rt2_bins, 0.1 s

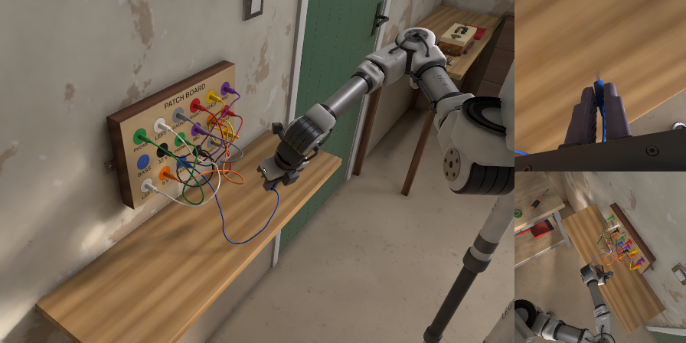R 658 -76 925, 36 -24 -90, -57 -82 0, 10. Base. Camera 417 737 1608, 26 -75 -61, -93 -36 5

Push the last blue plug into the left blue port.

0 129 144 128 130 129 139 255 128 128 128
